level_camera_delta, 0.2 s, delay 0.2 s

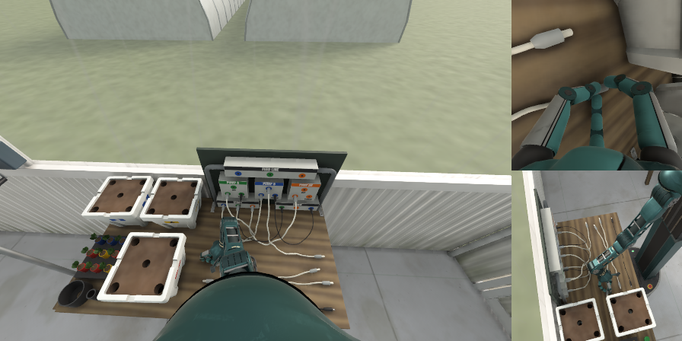R -225 912 258, -64 76 -9, -51 -32 80, 15, tips 0 -1 151, 19 11 152, -20 12 154. Base. Camera 1694, 0 74 67, 100 0 0

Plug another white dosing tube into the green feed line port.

R509482497500514505520t500481501i505504500m498502499 B500500500
